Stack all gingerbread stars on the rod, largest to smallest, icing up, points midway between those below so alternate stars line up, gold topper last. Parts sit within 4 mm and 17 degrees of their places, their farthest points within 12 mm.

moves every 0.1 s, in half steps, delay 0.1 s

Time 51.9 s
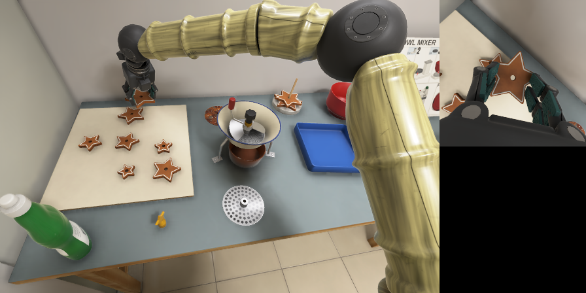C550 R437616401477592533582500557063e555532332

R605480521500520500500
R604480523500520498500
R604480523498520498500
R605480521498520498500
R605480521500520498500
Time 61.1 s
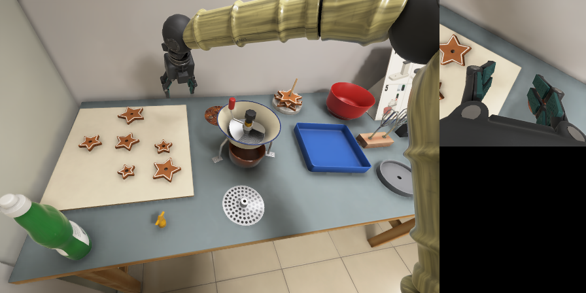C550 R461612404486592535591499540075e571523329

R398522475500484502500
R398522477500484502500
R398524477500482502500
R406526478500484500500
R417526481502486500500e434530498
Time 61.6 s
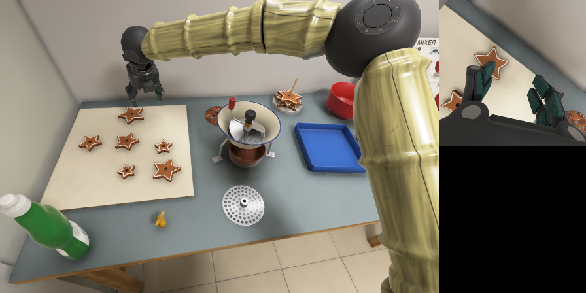C550 R436618398480593532585500553075e555531331

R435528485502490502500e448524498
R455528488
R478522496
R490516499
R498508500500500500500
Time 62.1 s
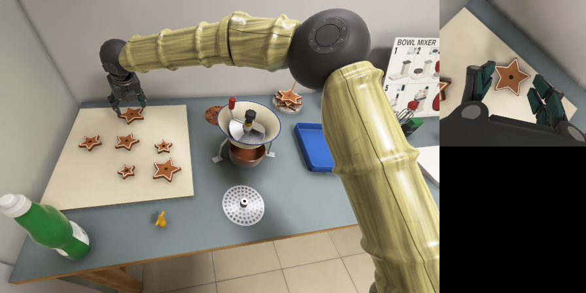C550 R423625395478592532582500558075e542537331

hold
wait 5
R502500500
hold
hold
hold
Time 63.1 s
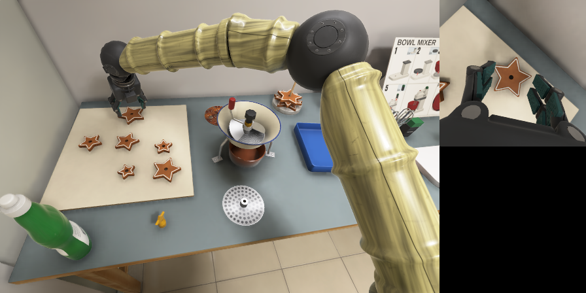C550 R423626395478592531582500558075e541538331

R500506498
R500514498
R500526500
R500534500
R500530500
R500518500
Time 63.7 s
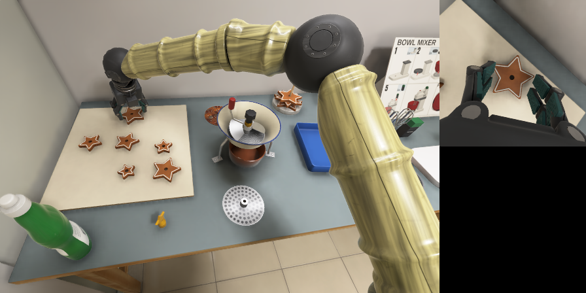C550 R423632395478592531582500558075e541540332

R500508500
hold
hold
hold
R500500498500500500482
hold
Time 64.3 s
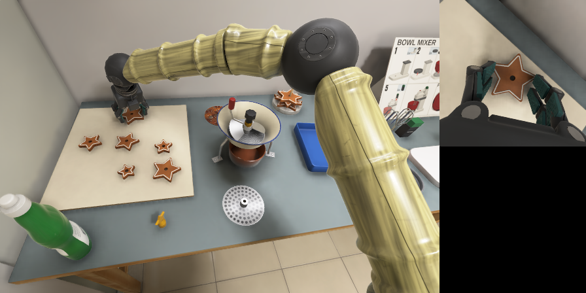C550 R423634395478592531582500558075e540541333

hold
hold
hold
hold
R500486500
R504472500
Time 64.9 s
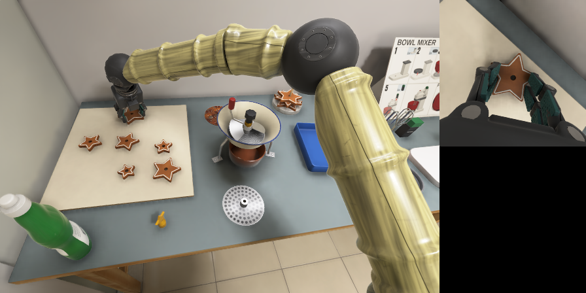C550 R423634395478592531582500558058e540541333

R518458503
R538452507500502500500
R567456514500504500500
R591464520500506500500e576460498
R602470523500506500500e586462499
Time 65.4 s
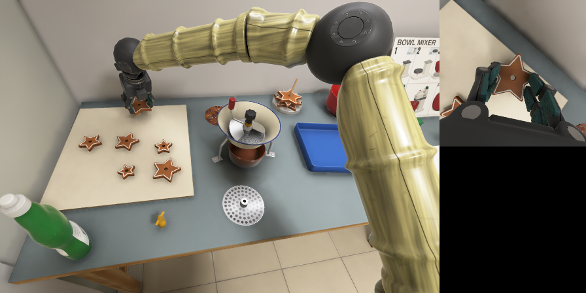C550 R434623397479592532583500556058e549535332

R606474523498506500500e588470499
R606478523498506500500e588478499
R606478523500506500500
R604476523500506498500
R604476523498506498500
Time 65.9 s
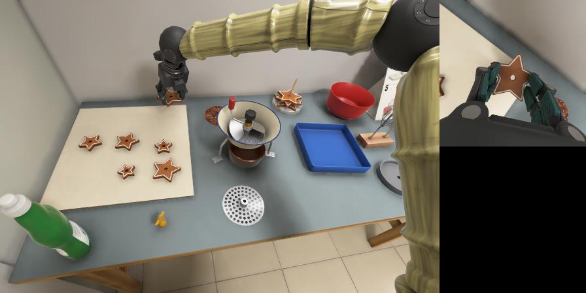C550 R463616404480592533586500551058e574527332

R604478523498506500500
R606478523500506500500
R606478523500506498500
R604476523500506498500
R604476523e580496483
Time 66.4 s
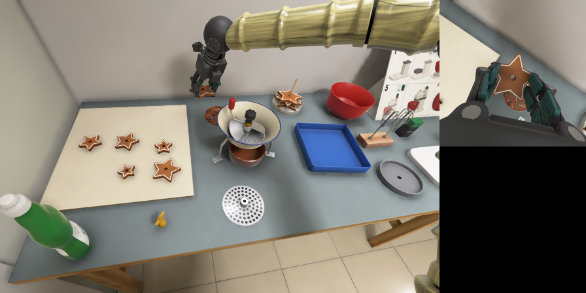C550 R492610411482592534588500547058e598525329

R604478523498506500500
R604476523498506500500
R604478523500506498500
R604476523500506498500
R605476521500506498500
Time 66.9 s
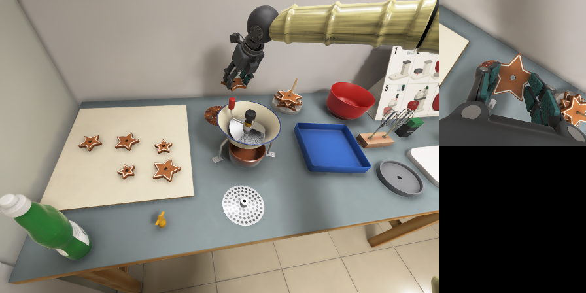C550 R524603418484592535591500542058e625526323

R605476521500506500500
R604476523500506500500
R604478523500506498500
R602478523500506498500
R604476523500506498500
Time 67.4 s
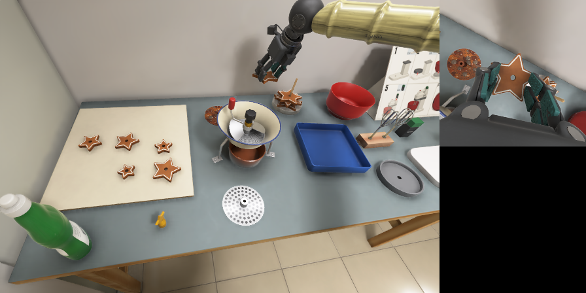C550 R553597425486592536593500537058e644532317

R605478521500506498500
R597484520500506500500
R585494519500506500500
R565508513e527514488
R545518510
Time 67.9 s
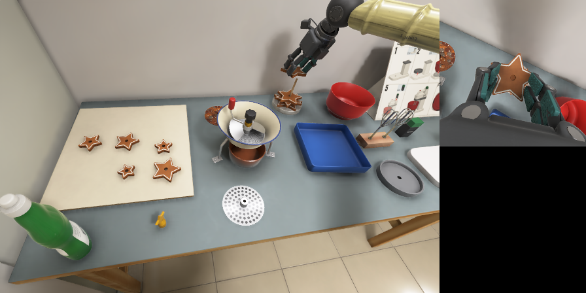C550 R576594430487592536594501533058e655537313

R524520504
R508516501
hold
R498500498
R498498498
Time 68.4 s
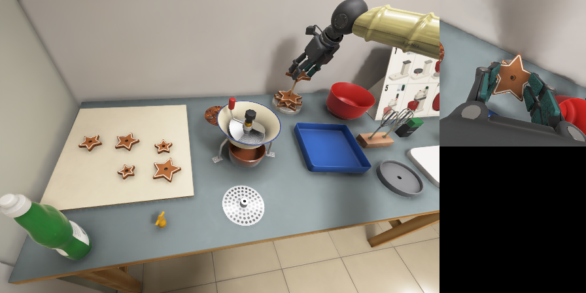C550 R581598431487592536595500533058e658540312

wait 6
R498498500
hold
hold
R498498498
hold
hold
R500504498
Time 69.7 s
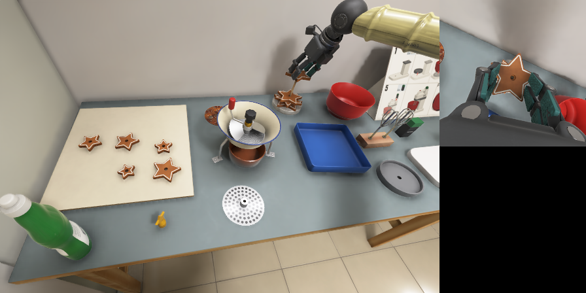C550 R581598431487592536595500533058e658540312

R502510498
R502516498
R500520498
R498532498
R498544498
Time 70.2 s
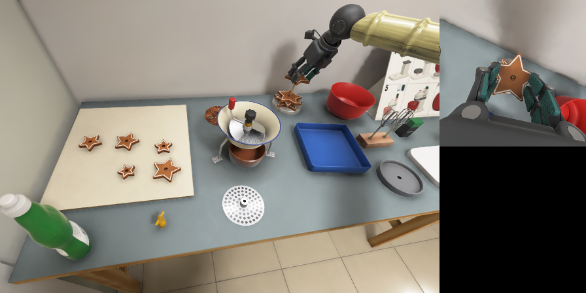C550 R581603431487592536595500532058e659541313

R498556500
R498562500
R500558498
R500548498
R498532498
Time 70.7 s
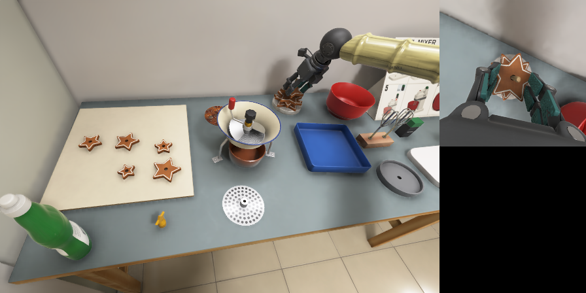C550 R582618431488592536595500532058e660546315

R498518498500500500512
R498506498
hold
hold
hold
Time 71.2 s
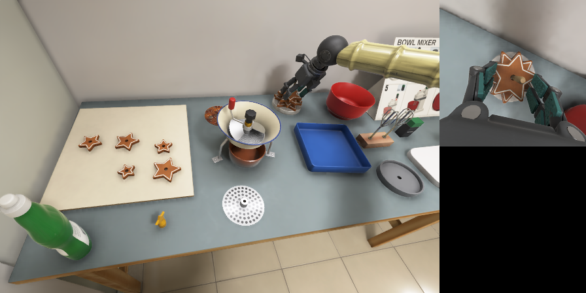C550 R581622431487592536595500532070e660547316

hold
R500486500
R500468500
R498440498
R498416498
R496404496500498498500
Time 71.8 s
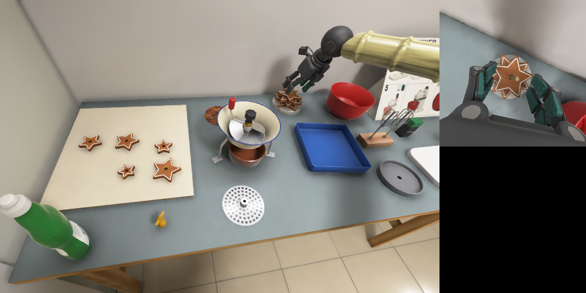C550 R582610431487592536595500533070e660544314

R489406491500494500500
R468418475500490500500
R445432457498486498500
R429446442498484498500
R419462435498484500500
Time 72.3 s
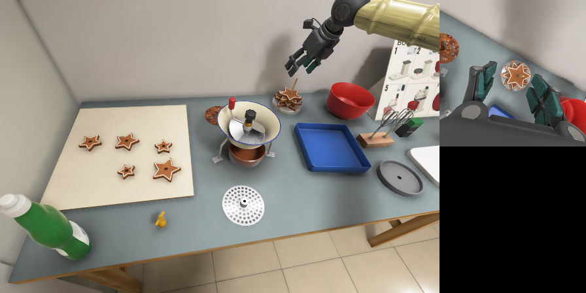C550 R573591424485593535591499541070e658538311

R416470431500482500500
R416478431500482500500
R414480431498482500500
R414478431498482500500
R414478431498482500500
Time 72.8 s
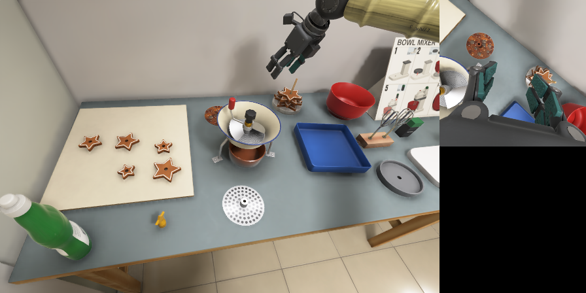C550 R551584406481593531583499555070e654531309

R416480431498482500500
R414478431498482500500e464466497
R414478431498484500500
R414478431498484500500
R416480431498482500500
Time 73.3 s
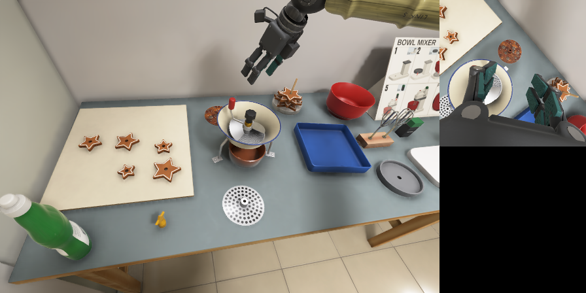C550 R528578386477593527574498568070e645522308

R416482431498482500500
R416482431498482502500
R414486431498482502500
R414492431498482500500
R414502431498482500500
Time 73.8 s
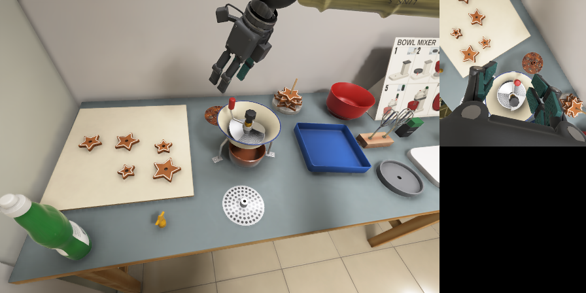C550 R505574367473594522561499579070e633515309

R414510431500482500500
R417522431500482500500
R419534433498484500500
R425550439498488502500e439488511
R430566446498490502500
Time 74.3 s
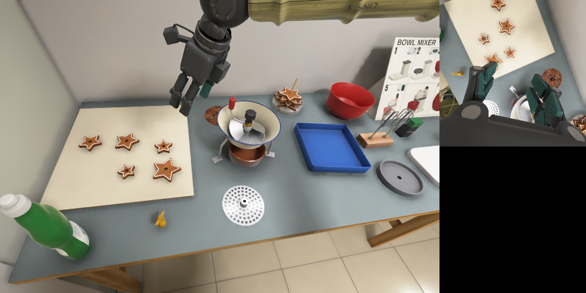C550 R482580348471594517548499588070e617509311

R442578453
R453590462
R464598471
R472602478
R481598486
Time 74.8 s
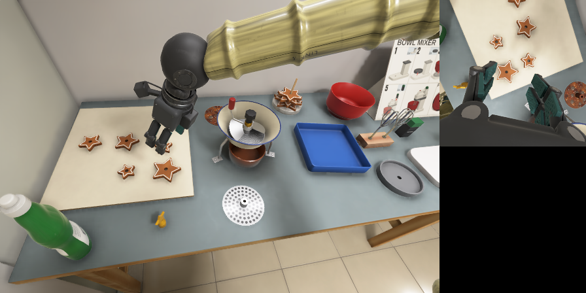C550 R468606336471594515545500589070e597508316

R489590493
R496574496e465506509
R498556498e474502504
R500536498e482504504
R500522498e490504505
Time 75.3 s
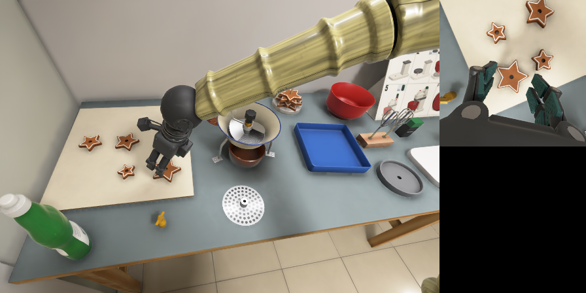C550 R467624335470594515545500589070e589510318

R502510500e496502502
Re498502500
hold
hold
hold
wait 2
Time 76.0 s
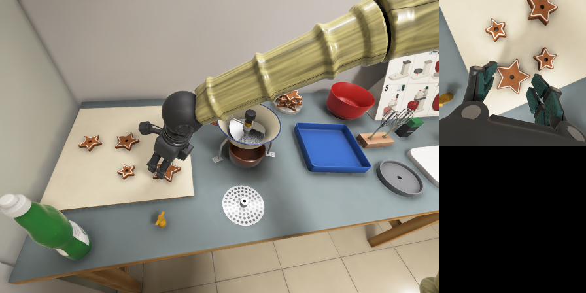C550 R467625335470594515545500589070e588511319

R500500500
R500502500
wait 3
R500506500
R500514500
R500526500
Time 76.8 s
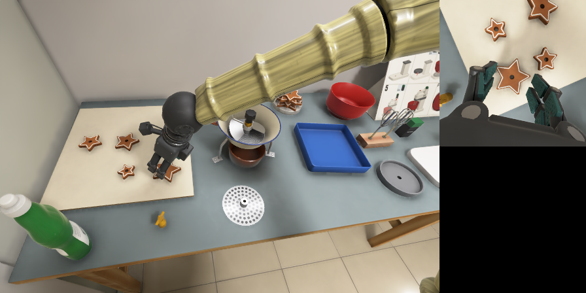C550 R467627335470594515545500589070e587511319

R500532500
R498528500
R498518498
R500508498
hold
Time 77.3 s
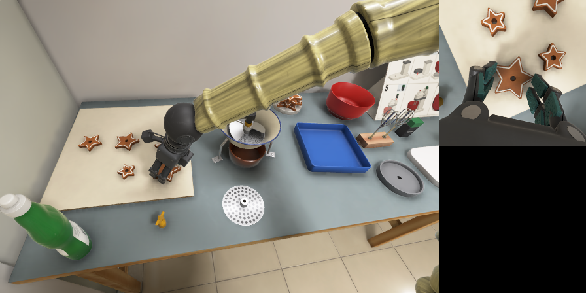C550 R467633335470594515545500589070e584512320

hold
R500500500502500500482
hold
hold
hold
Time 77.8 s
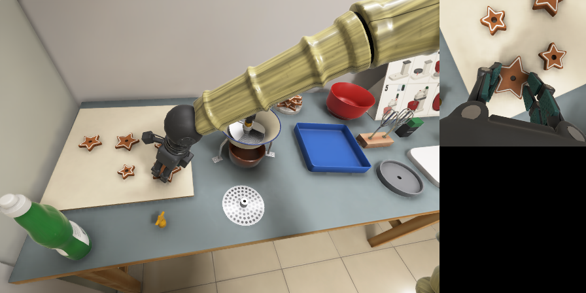C550 R467633335470594516545499589053e584512320

hold
hold
R500486500
R500468500
R502438500500508500500
R504414502500518500500
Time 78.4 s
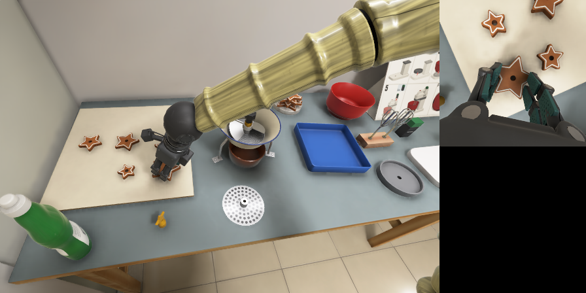C550 R467630335470594516545500589053e586511319

R507396507500522500500
R513392511498524500500
R522392520498526500500
R530394527500526498500e536466455
R541402534500526498500e540470457
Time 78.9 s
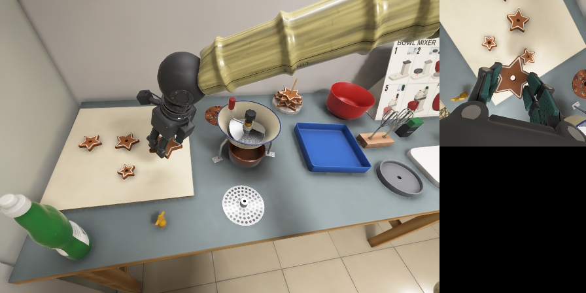C550 R471600339474594521565500576053e598501307

R551412542500526500500
R562424553500526500500
R569438560500524498500
R575452564502524498500
R581464569502526498500
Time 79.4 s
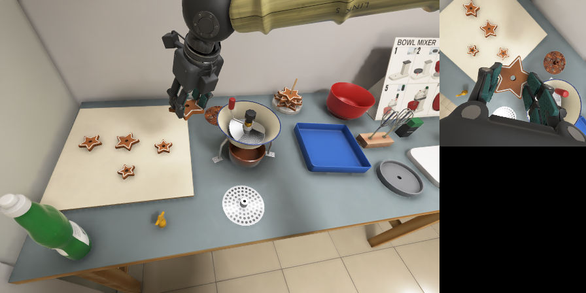C550 R487579353480594527581500559053e612498300

R584476571500526500500
R586490573500526500500
R586498575500526498500e535508491
R586504571500526498500e529506492
R586510571502526498500
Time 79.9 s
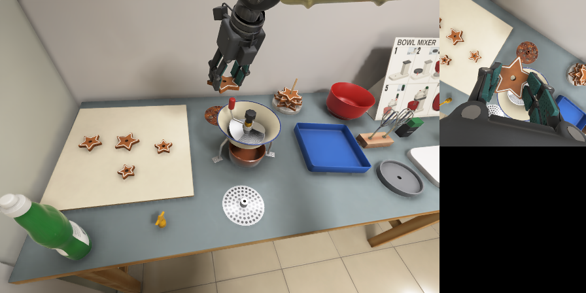C550 R508575371486594530592501540053e621501299

R586514573502526498500
R586516573502526498500
R584516573500526498500
R584516571500526498500
R586516571502526498500
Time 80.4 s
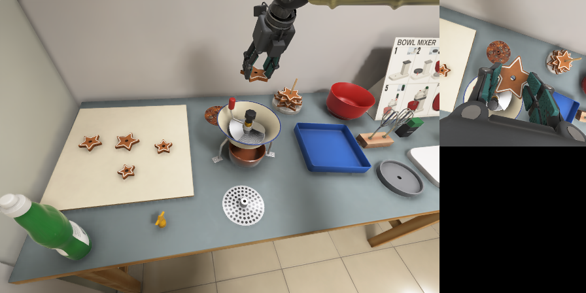C550 R531578391494594532599500516053e629505300

R586516573502526498500
R586516573502526498500
R584516571502526500500
R584516571500524500500
R586518571500524498500
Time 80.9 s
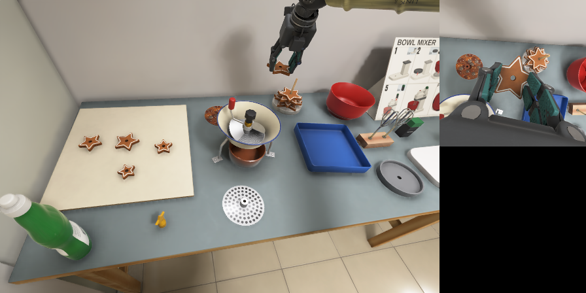C550 R555582411502594533600500492053e634510303

R582524571502526498500e494516522
R573532564502522498500e494518522
R564540554502516498500e498522524
R545544538
R526546522
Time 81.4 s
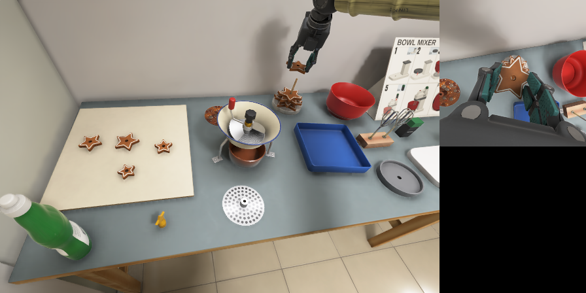C550 R577591430509594532596500471053e634517311

R509534509
R502522500
hold
hold
R498500500
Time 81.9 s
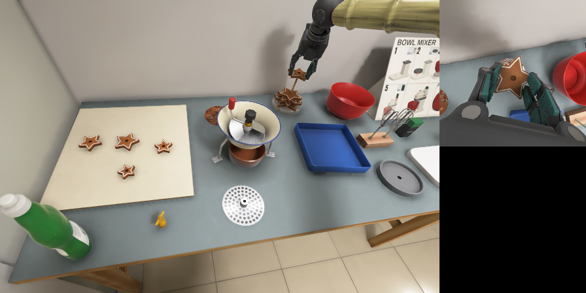C550 R580598432510594532596500471053e635519312

hold
hold
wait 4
R498496498
hold
hold
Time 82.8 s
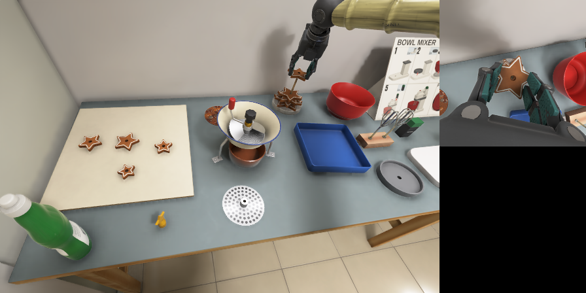C550 R580598432510594532596500471053e635519312

R498500500
hold
hold
R500504496
R500510496
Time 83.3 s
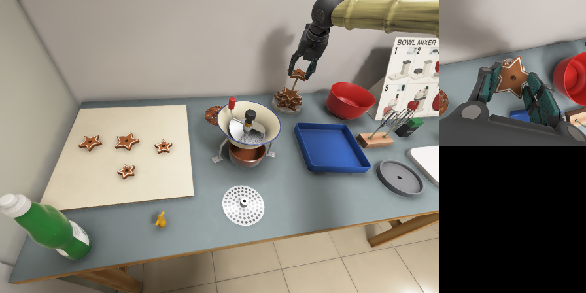C550 R580598432510594532596500471053e635519312

R500516498
R500518498
hold
R498502498
R498498498
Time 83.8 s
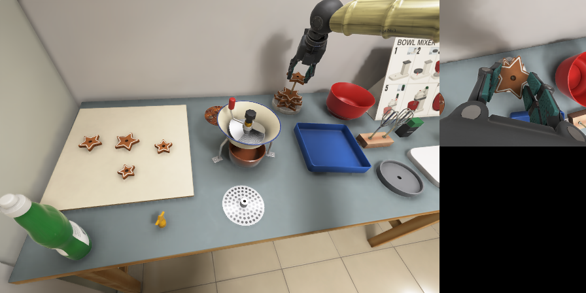C550 R580602432510594532596500471053e635520313

hold
hold
R500508500
R498522500
R498542500
R500556500
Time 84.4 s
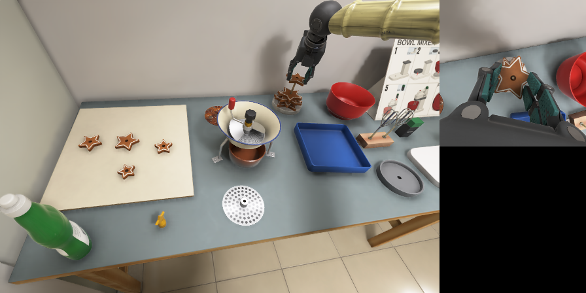C550 R580604432510594532596500471053e635521313

R500558498
R498550498
R498532498
R498518498500500500511
R498508498
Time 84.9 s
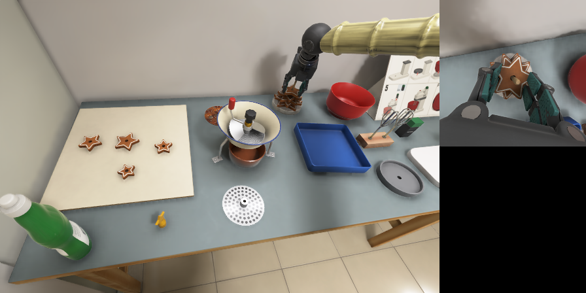C550 R580618432510594532596500471053e635524317

hold
hold
hold
hold
hold
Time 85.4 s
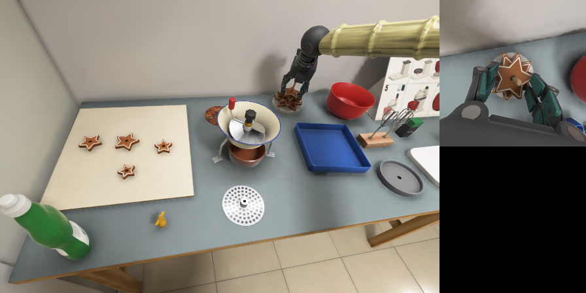C550 R580619432510594532596500471064e635525317

hold
R500484500
R500468500
R498440498
R496418498
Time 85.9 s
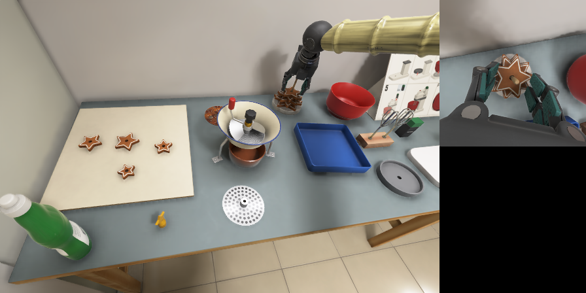C550 R580614432510594532596500471064e636524316

R490402495500494500500e498472476
R481402490500486500500
R456420478500480500500
R428446468500476500500
R409474460500474498500
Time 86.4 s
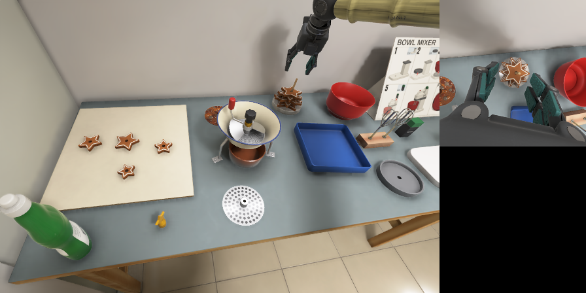C550 R571590427505594533599500485064e635517310

R401492458500474500500
R399508455500474500500
R400516453500474502500
R399522455500474502500
R399522455500474502500e467492509
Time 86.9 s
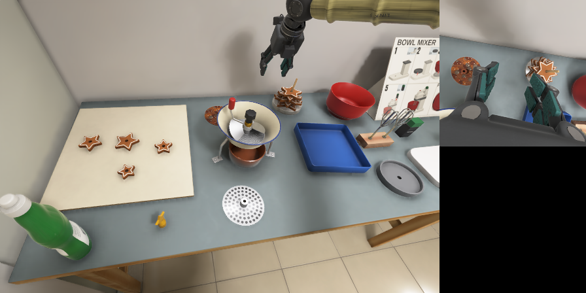C550 R544592415497594534600500510064e628514311

R399522455500474502500
R402520454502474500500
R401520456502474500500
R401522456500472502500
R399522455500472502500
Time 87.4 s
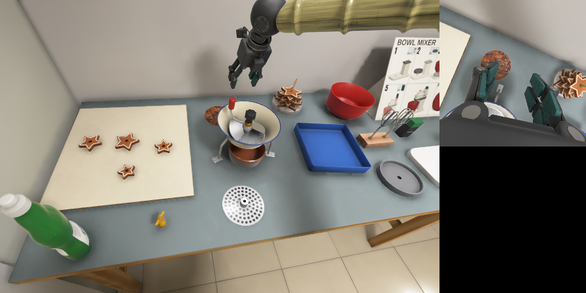C550 R519597404490594533595499531064e619513314

R401522456500474502500
R401520456500474502500
R399520455500474502500
R401522456500474502500e442504517
R401522456500474500500
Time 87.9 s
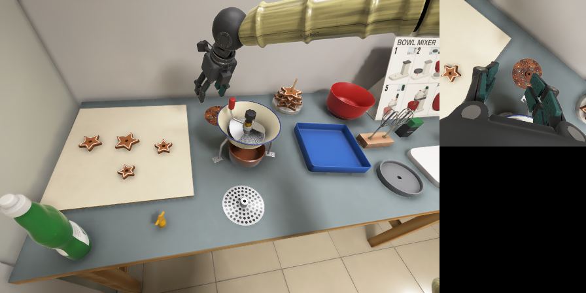C550 R492603391481594530584500554064e606514319

R400520453500474502500
R401520456500474502500
R403520456502472502500
R401522456502472502500
R401522456500474500500
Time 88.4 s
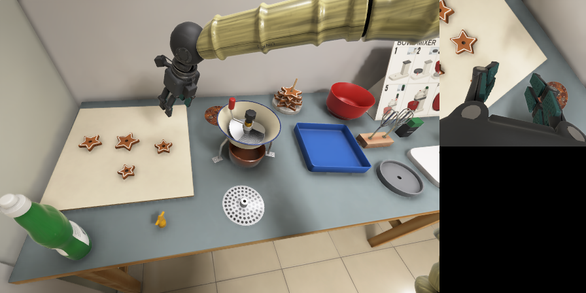C550 R466609379474593525568500574064e589516324

R401520456500474500500
R401522456500474502500e431520512
R405524456500474502500
R413530459502478502500
R427536466502482502500
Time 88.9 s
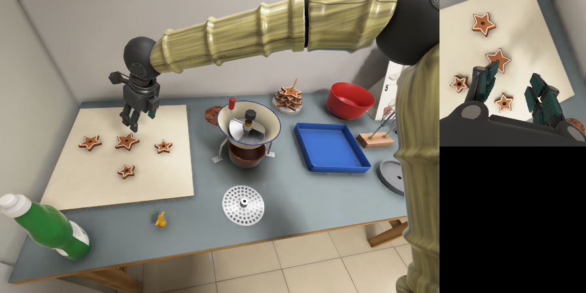C550 R439615366469593517548500588064e570523328

R448540476
R469538487500496502500
R485530493
R496520498
R500510498
